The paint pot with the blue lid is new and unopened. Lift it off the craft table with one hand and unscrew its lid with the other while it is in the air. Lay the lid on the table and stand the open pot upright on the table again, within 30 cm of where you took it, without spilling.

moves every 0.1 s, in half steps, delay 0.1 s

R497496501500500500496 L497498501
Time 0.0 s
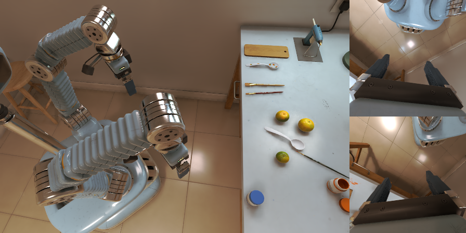C560 R489632290500600500441500581094e422614273 L447632360500600500441500581094e380614374

R501500498499496502500
R509504494495488504500e512498518
R513506492493482507492e512494549
R516506491490478510500e512492581
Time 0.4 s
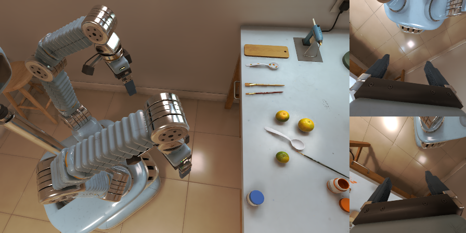C560 R490633290498600498437500578083e423613274 L447632360500600500441500581094e380614374

R516506491490476510500e518494602
R518508491489476509500e524502613
R520510492489476509500e533510605
R526512486486470510493e540512566
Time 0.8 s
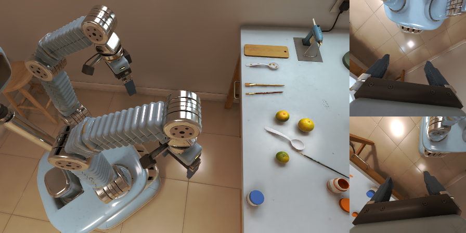C560 R494635288491599490425500566082e427613293 L447632361500600500441500581094e380614374

R536518479479460513500e542510524
R544520474473450515495e539506500
R550522473469446513500e533504498
R551520474469446510496e521504505
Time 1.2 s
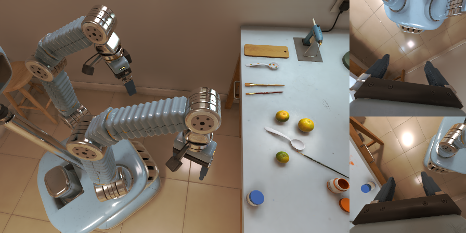C560 R502639284487595472409500541070e435615301 L447632360500600500441500581094e380614374

R554520474468446507500
R556520475466446504500
R557518476467444499500
R558518479466444496500
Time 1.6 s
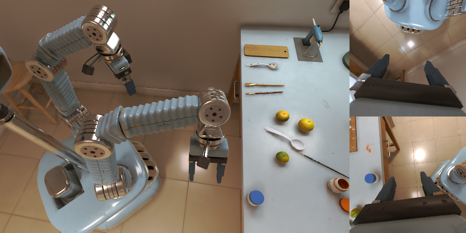C560 R514644279497585448400499504066e439615302 L447632360500600500441500581094e380614374

R560518480467444495500
R561518481468444490500
R561516481469444486500
R562516484470444484497
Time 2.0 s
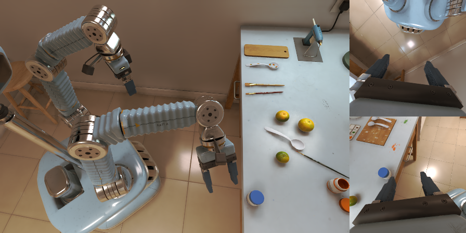C560 R526648275523571434406499466066e435614301 L447632360500600500441500581094e380614374

R563516485472446481500e463496497
R564516488473446479497
R563516490475444476500
R556514492480448476500
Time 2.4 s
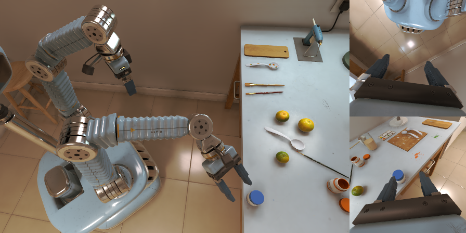C560 R539652271555553436425499434061e428613300 L447632361500600500441500581094e380614374

R547512495484454477500
R536508498489462480497
R527506499491470484500
R517504500495480489500
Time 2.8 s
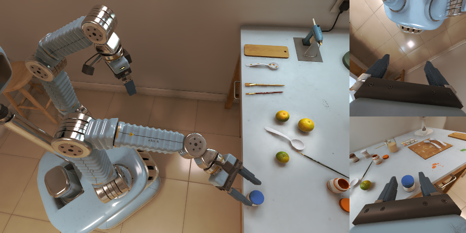C560 R549655270579538451447499415058e425614303 L447632360500600500441500581094e380614374

R506500499499490494500
hold
R497496501
hold
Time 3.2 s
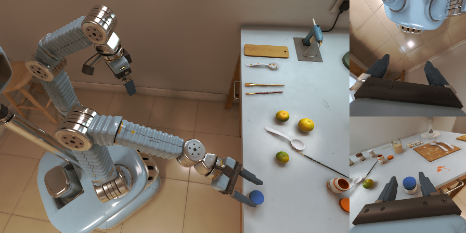C560 R551656270583534456453500412058e426615309 L447632360500600500441500581094e380614374

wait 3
R497494501
R496492499
hold
hold
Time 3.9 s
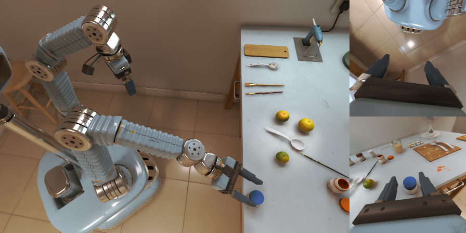C560 R551656270583534456453500412058e425615308 L447632360500600500441500581094e380614374

hold
R509512494e523512537
R521530487e545524572
R521546487e549524563
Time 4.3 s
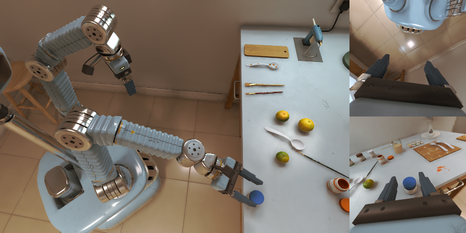C560 R551656270583534456453500412058e426616310 L447632360500600500441500581094e380614374

R510550492e532504500
R501544498e513486449
R500532500
R497524501
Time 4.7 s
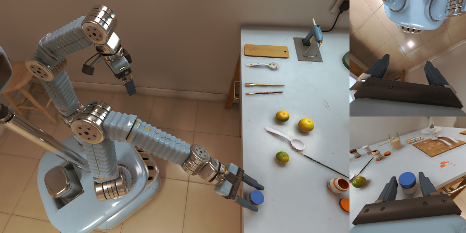C560 R554666268583534456453500412058e433617313 L447632360500600500441500581094e380614374

R497516501
R497508501
hold
hold
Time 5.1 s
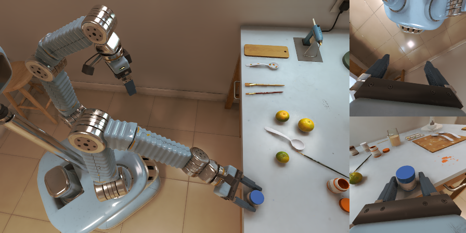C560 R554671268583534456453500412058e434615307 L447632360500600500441500581094e380614374

R498496499500500500460
R498496499500500500460
R498496499500500500460
R497496501500500500490
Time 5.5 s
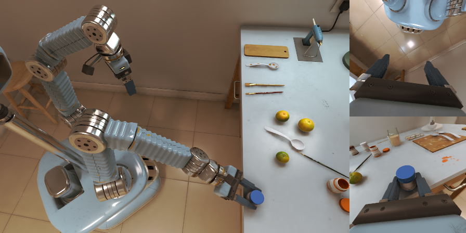C560 R554671268583534456453500412041e435615306 L447632360500600500441500581094e380614374

R497496501500500500490
R497496501500500500490
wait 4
R498478499 L503500502500516500500
R496456502 L509504501500532500496
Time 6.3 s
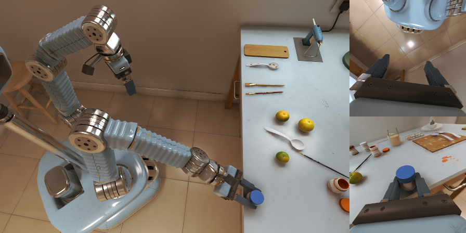C560 R554671268583534456453500412040e434615307 L447632360500600500441500581094e380614374

R492440516499490497500 L514508505500550500500
R483436532499480497500 L518510505499560497500
R473454542500472500500 L518510505499560497500
R470478555500466500500 L515510506500556500500
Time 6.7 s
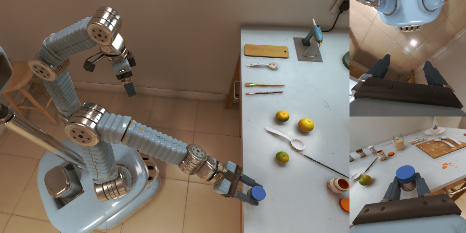C560 R553661271586534462459500409040e429616313 L450634361500600500469500595090e382615374

R469498559500460500500 L515510503500554500495
R465506568500456500500 L519512504500560500500
R460506577500450500500 L522514507501566498500
R456506582500448500500 L522514507501570498500
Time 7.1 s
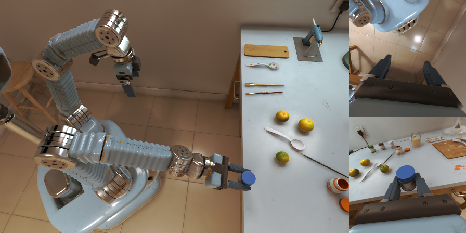C560 R546659283593534485484500401040e416613291 L454636362500600500510500600085e385616375

R453508584500446500500 L521514505500572500495
R451508585500446500500 L523514506500572500500
R450508584500446500500 L522514507500572500500
R447510585500444500500 L522512507501572498500
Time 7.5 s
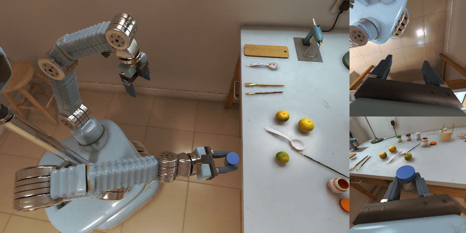C560 R537661299592534519521500402040e410616267 L459640363500600500556500583080e389617377

R447510585500444500500 L523512506498572499495
R445512584500446500500 L523514506500572500500
R443510584498446499500 L523514509500574500500
R442510582500446500500e549534439 L522514507501574498500
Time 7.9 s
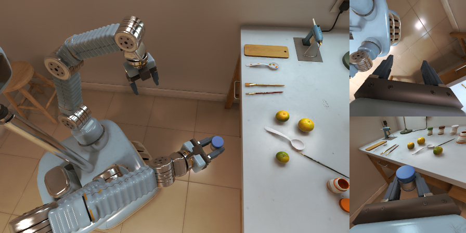C560 R527664316578534552555500417040e414624246 L464643365500600500590500544075e393618378

R442510582500444500500e554526457 L522514507499574497495
R440508580500444500500e557518473 L522514507500572500500
R439508579500444500500e558514486 L520514506500572500500
R441508576500446500500e563510497 L521514505500572500500
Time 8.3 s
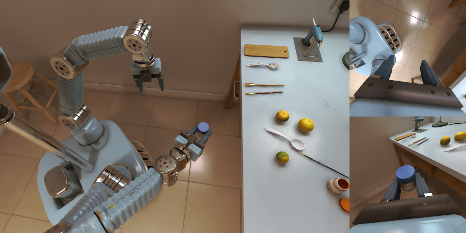C560 R515666332554534577582499443040e424629236 L469647366500600500600500493070e397620380

R438508576500446500500 L522512507500572500496
R438508576500446500500 L523514506500574500500
R438510574500446500500 L522514507501574498497
R439510572500446500500 L522514507499572497500
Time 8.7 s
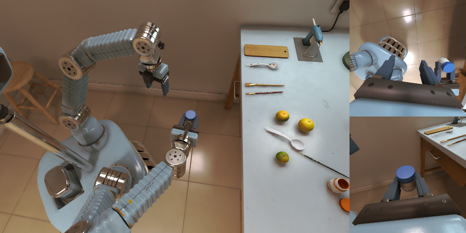C560 R504669347521535591597500477040e437630238 L474650367500600500584500445066e402623381

R438508569500446500500 L522512507498572499500
R442504564500448500500 L522512507500572500500
R445502559500452500500 L521514505500570500496e523512499
R453500551501460498500 L518512505500562500500
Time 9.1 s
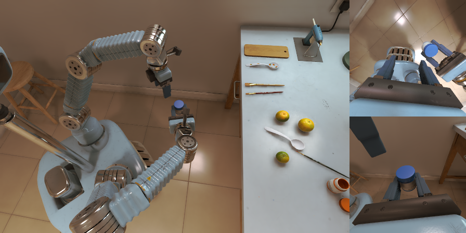C560 R492671361486535593599500515040e447624253 L479653369500600500546500411063e406626383

R462498542501468498500 L514508505501552498500
R469498532500474500500e486476616 L511506505501540498500
R474498524500480500500 L508504503500528500500
R484498513502488501500 L503502499500516500500
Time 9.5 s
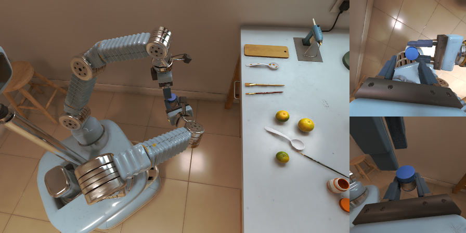C560 R484672370464535587592499538040e446616278 L482656370500600500509500400059e409627383

hold
R497496501
hold
hold
hold
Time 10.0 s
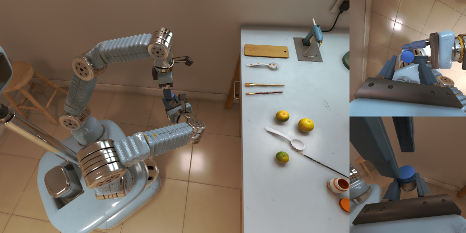C560 R482672372459534585590500543040e445616284 L483656370500600500502500400059e410628383

L497496501
L496494502
hold
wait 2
L498512499498500499497
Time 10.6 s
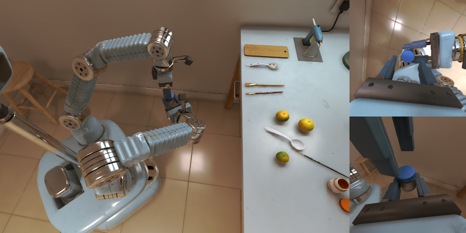C560 R482672372459534585590500543040e445616283 L483656370500600500502500400059e410628383

L500528500498500499496
L500532500
L500526500
L498520499
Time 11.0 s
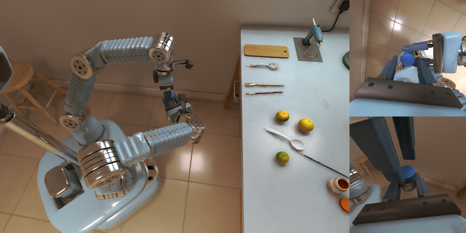C560 R482672372459534585590500543040e445616283 L483661370500600500502500400055e408627385

L497516501
L497508501
hold
hold
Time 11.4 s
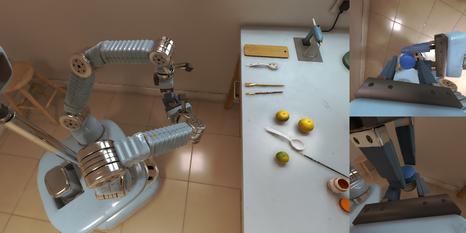C560 R482672372460534585590500543040e445616283 L483664370500600499502499400055e407627386

L500498500500500500460
L500498500500500500460
L497498501500500500460
L497498501500500500490
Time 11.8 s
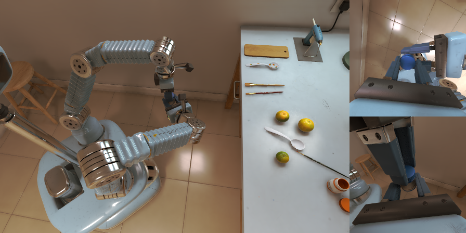C560 R482672372459534585590500543040e445616283 L483664370500600499502499400040e408627386

L497498501500490500490
L497498501500470500490
L499496502500442500500
L499496502500412500500
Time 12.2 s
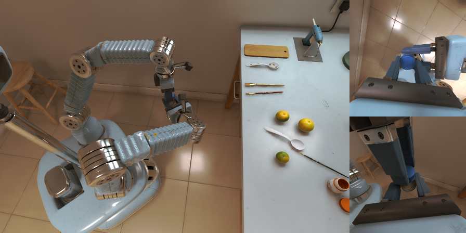C560 R482672372458534584590500545040e445616284 L483664370500600499515499401039e407627386

L498496499500392500500
L497496501500386500500
L497496501500386500500
L497496501499388502500
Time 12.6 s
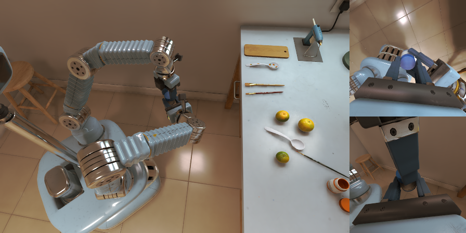C560 R482672372459534585590500543040e445616284 L483664370501600500578499437039e406626383

L498496499499388502500
L498496499499386502500
L498496499500386500500
L497496501500386500500
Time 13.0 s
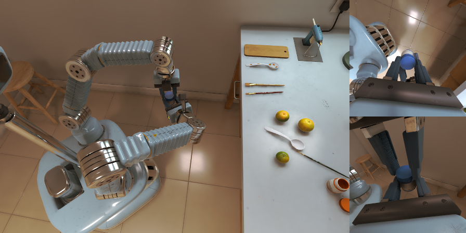C560 R482672372459534585590500543040e445616284 L483664370500600500599500511039e406625380

L497496501499386502500
L497496501497388501500e500498478
R497498501501502498500 L498496499498386499500
R497496501502506497500 L498496499500388500500
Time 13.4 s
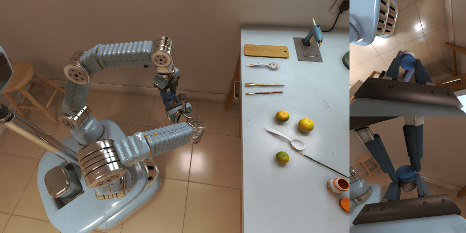C560 R482672372459534585590500543040e445616284 L483664370500600500562500579039e405624377

R497496501501512498500 L498496499499386502500
R497496501501516498500 L498496499497386501500
R497496501501518498500 L498496499498388499500
R497496501501518498500 L498496499498388499500
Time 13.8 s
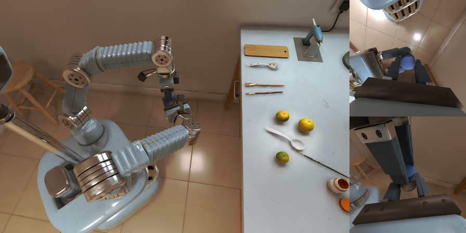C560 R482672372467535588594500535040e445616276 L483664370500600500487500599039e405624373

R499498502501520498500 L498496499498388499500
R499498502500522500500 L498496499498386499500
R498498499500522500500 L498496499500388500500
R500496500502522501500 L498496499501388498500
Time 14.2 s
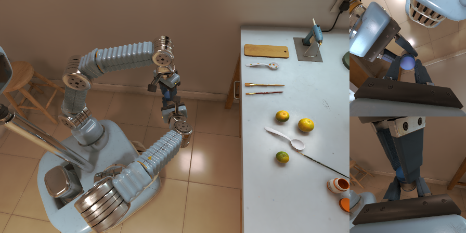C560 R483672372481535592598499521040e448621261 L483664370499600500420500559039e405624369

R500496500502522501500 L498496499501388498500e499500473
R500496500500524500500 L498496499499388497500
R500496500500524500500 L498496499499386497500
R500496500501522503500 L497496501501388498500
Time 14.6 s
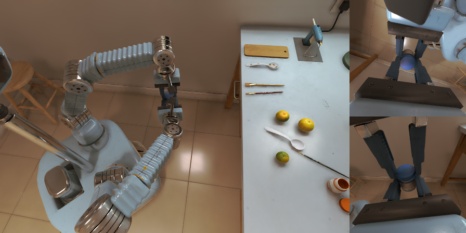C560 R483672372496534594600498505040e449625251 L483664370500600499401499484039e406624365

R500496500501518503500 L497496501500388500500
R500498500499518502500 L498496499501388498500
R499498502499516502500 L497496501501386498500
R499498502500514500500 L497496501501386498500
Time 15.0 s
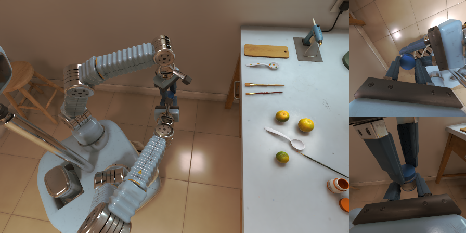C560 R483672372508534594600499492040e449628247 L483663370500600500441500419039e407625361

R499498502500510500500 L497492501500410500500
L497486501500454500500
L497486501
R497496501500500500500
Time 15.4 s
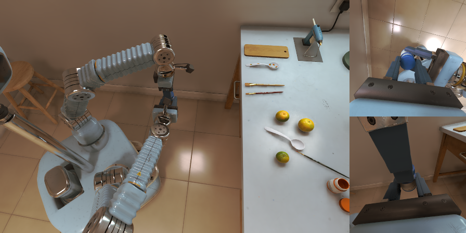C560 R483672372514534593599499486040e450629245 L483662370500600500488500401039e407626357

L497496501500500500500
hold
hold
L497480501
R499496497 L497466501
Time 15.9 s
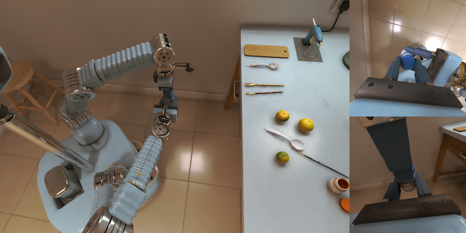C560 R483672372514534593599499486040e450629245 L483661370500600500489500401039e407626358

R509496487500502500500 L497470501
R520496475500504500500 L500486500
R535494459500508500500 L511498495499502494500
R547492445500512500500 L522500489499502487500
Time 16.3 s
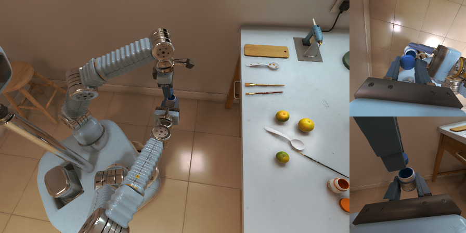C560 R486672369515534593599500484040e448629244 L484657370500600500489500401039e409627359

R562490431500514500500 L534500482497504479500
R570488422500516500500 L542500478496504473500
R576484416500516500500e461504483 L555502472494504467500
R575482415500516500500e466504486 L561502467494506462500
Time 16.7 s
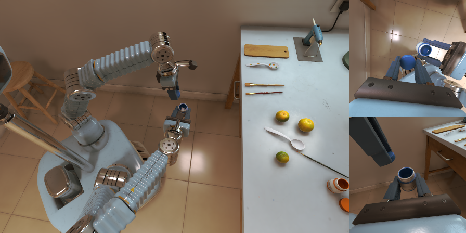C560 R500670354525534591597500474040e439629240 L491658366515599498486500401039e408626358

R575480415498518499500e471500492 L566502467495506461500e482492480
R576478414498518499500 L567500466494506459500e482492480
R575478415500518500500 L569500462492506458500
R575480415500518500500 L572500462491508460500
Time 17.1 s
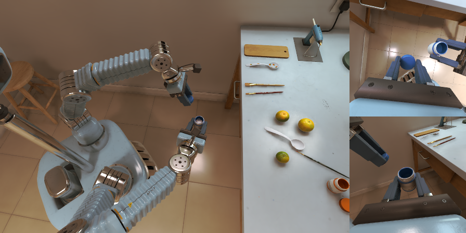C560 R515667337535534587593499463040e433629238 L505659359540591493482500402039e405625355

R575478415500518500500 L576500460491508460500
R576478414500518500500 L580500458491508460500
R575480415500516500500 L582500454491508460500
R575482415500516500500e518496510 L583502453490508464500
